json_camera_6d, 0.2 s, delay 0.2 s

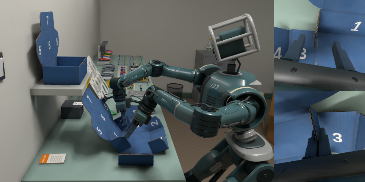R -61 158 1381, 18 94 30, 0 -31 95, 2. L -36 179 1153, -53 80 28, 11 -26 96, 56. Base. Camera 627, 2 -95 -30
{"right": {"position": [-0.061, 0.158, 1.381], "rotation": [-0.984, 0.167, 0.055, 0.001, -0.306, 0.952], "gripper": 0.002}, "left": {"position": [-0.036, 0.179, 1.153], "rotation": [-0.839, -0.543, -0.048, 0.113, -0.259, 0.959], "gripper": 0.056}, "base": [0.000, 0.000, 0.000]}

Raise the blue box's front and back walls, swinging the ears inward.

{"right": {"position": [-0.045, 0.168, 1.383], "rotation": [-0.996, -0.084, -0.028, -0.001, -0.305, 0.952], "gripper": 0.000}, "left": {"position": [0.006, 0.175, 1.153], "rotation": [-0.741, -0.514, 0.432, 0.562, -0.124, 0.818], "gripper": 0.100}, "base": [0.000, 0.000, 0.000]}
